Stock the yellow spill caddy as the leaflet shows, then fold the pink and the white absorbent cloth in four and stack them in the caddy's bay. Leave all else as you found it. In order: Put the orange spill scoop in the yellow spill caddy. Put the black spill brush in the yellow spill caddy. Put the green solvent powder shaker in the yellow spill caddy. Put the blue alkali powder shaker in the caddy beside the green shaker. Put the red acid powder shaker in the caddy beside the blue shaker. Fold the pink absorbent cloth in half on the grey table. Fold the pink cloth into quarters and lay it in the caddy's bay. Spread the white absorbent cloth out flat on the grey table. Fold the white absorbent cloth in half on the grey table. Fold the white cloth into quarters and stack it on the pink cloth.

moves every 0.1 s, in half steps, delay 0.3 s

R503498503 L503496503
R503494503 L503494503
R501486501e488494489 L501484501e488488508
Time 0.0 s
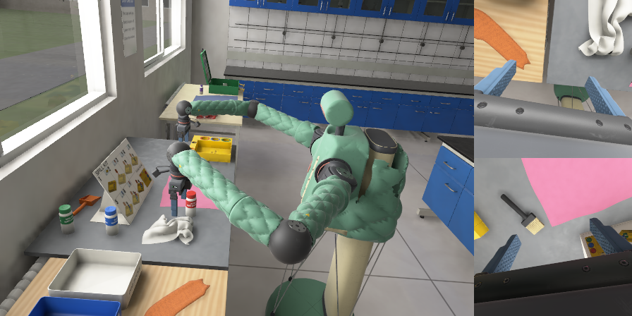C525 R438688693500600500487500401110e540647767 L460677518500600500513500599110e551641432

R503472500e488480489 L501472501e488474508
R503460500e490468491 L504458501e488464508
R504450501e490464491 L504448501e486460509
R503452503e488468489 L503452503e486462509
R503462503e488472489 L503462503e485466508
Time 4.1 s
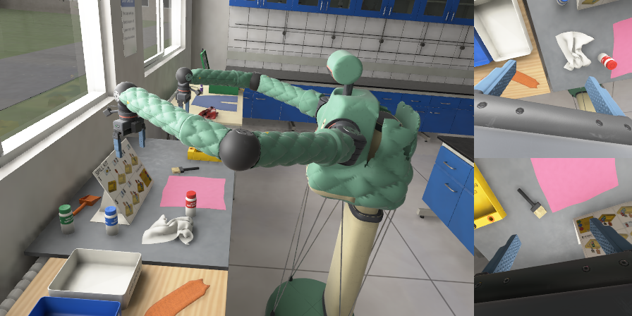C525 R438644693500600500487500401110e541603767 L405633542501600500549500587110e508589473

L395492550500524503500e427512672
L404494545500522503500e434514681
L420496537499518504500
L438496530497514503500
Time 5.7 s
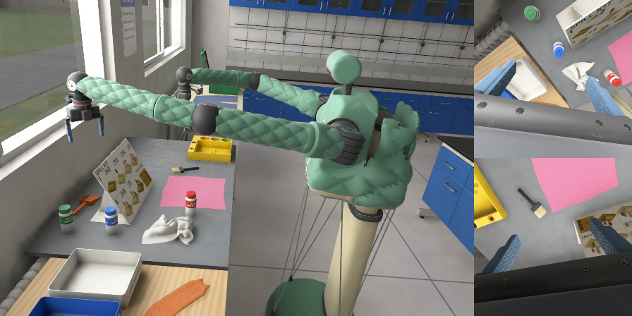C525 R438642693500600500487500401110e541600768 L360631562500600500573500568110e485588530

R501440496e482456484 L511444497e491468578
R501454499e482464484 L510456498e489476574
R501454499e484462485 L508456500e489476574
R501454499e484462485 L510458498e489476571
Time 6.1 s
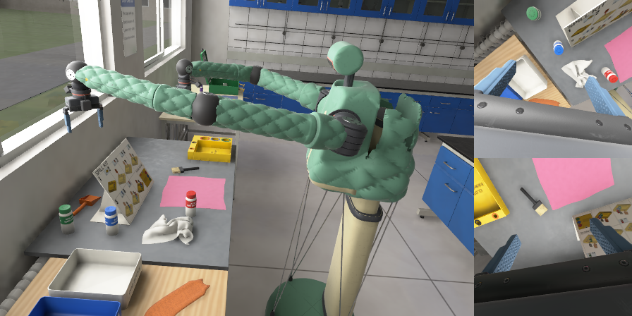C525 R438629693500600500487500401110e541589768 L361618561500600500573500568110e485577531

R503450497e484460485 L511452497e490472570
R503446497e484458485 L513448495e492468571
R504450496e484462485 L513452495e490474573
R504452496e482464484 L511454497e490478575
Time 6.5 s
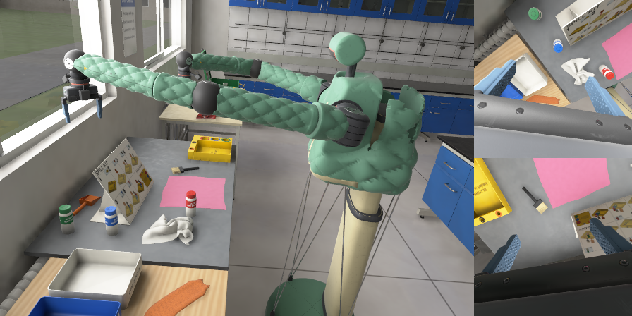C525 R438620693500600500487500401110e541580768 L360609561500600500573500568110e485568530

R503452497e482462484 L511456497e489476577
R501458499e482466484 L510460498e489476574
R501472499e484474485 L510472495e489486568
R503484497 L510488495
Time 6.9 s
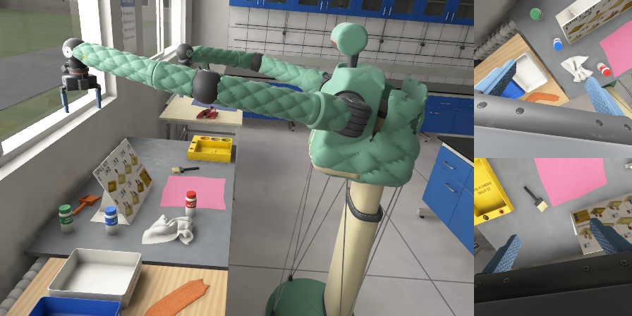C525 R438611693500600500487500401110e541570768 L361600561500600500573500568110e485559530

hold
hold
hold
hold
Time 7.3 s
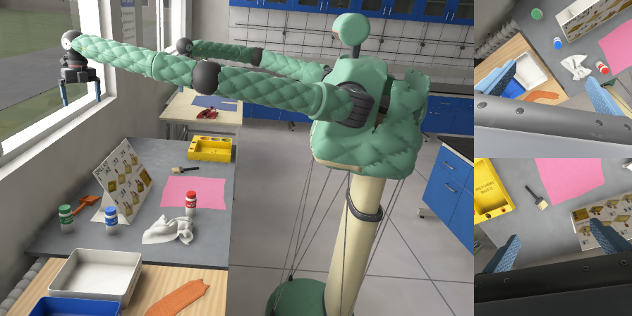C525 R438607693500600500487500401110e541566768 L360597561500600500573500568110e485555530

hold
B501500504
B503499511
B505497519
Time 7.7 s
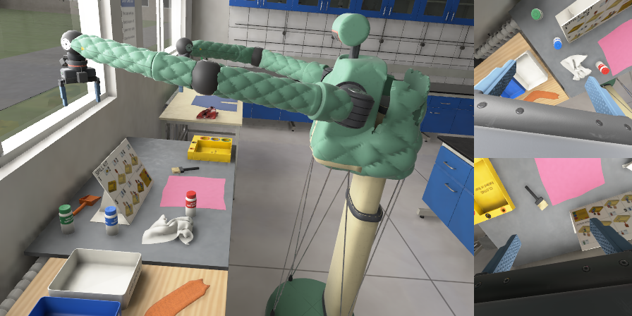C525 R438607693500600500487500401110e541566768 L360596561500600500573500568110e485554529

B507496528
B509496537
L510500495 B512495544
B514494553
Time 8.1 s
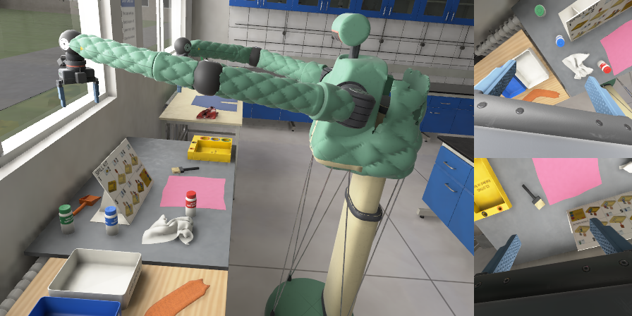C525 R434607686500600500491500400110e531566763 L361596551500600500571500571110e488555523

B516493560
B517493565
L511496500 B518493571
B520492578
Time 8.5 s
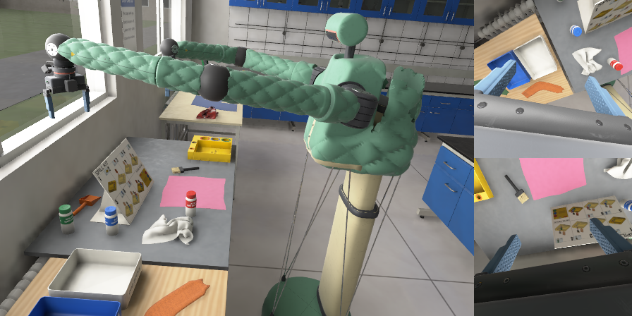C525 R418607655500600500507500400110e504566748 L368596510500600500558500581110e497555503

B521491581
B522491583
B523491587
B523491588
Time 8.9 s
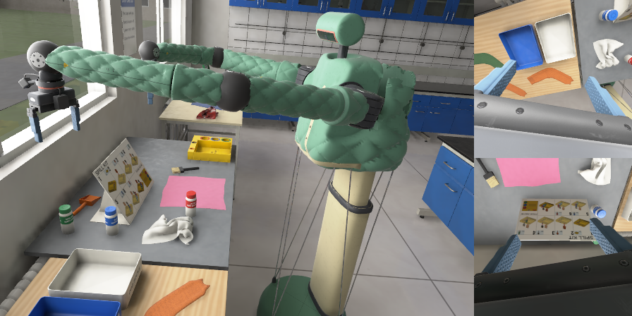C525 R406607616500600500525500403110e469566720 L384596465500600500542500591110e514554479

B522491587
B523492587
B522492583
B521492582
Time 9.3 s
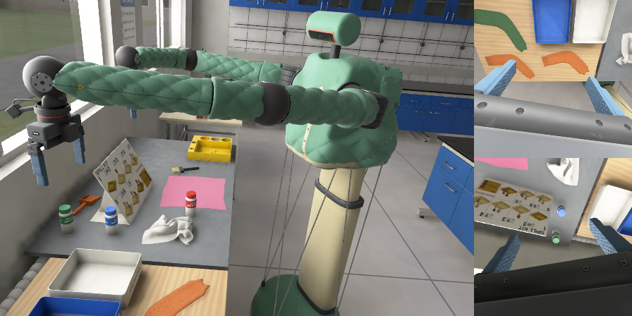C525 R402608555500600500551500414110e437566677 L423596403500600500515500599110e542554455

L504502517500504500500 B519492576
B519492572
L499498521 B518492569
B516493561
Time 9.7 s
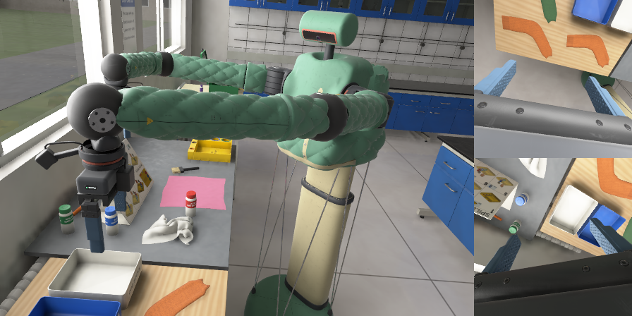C525 R411607511500600500568500426110e419566633 L463596365500600501494499600110e571554440

B514494554
B512495546
B510496539
B508497532
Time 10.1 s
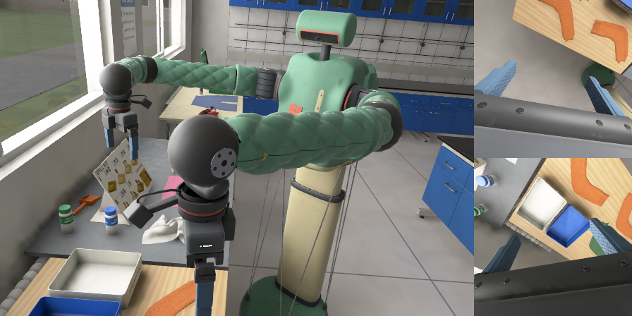C525 R426607472500600500580500440110e411566595 L504596340500600501476499597110e596554433

B505498522
L497500519499504499500 B503498512
hold
L491498519
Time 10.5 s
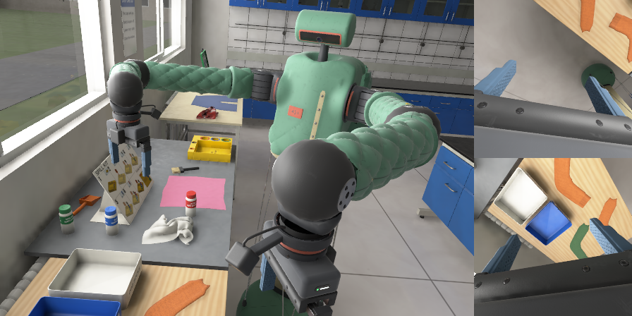C525 R438607452500600500586500449110e410566576 L530596329500600501466499594110e610554431

L494498516
hold
R503498500 L507500504
L513500501500498500500
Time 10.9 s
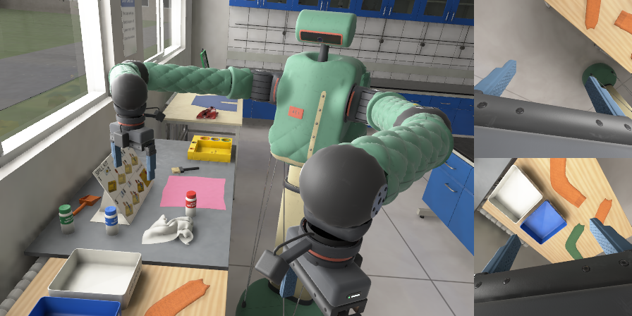C525 R440607450500600500587500450110e410566574 L532596329500600500466500594110e611554431

L514498502
hold
L507496507
hold
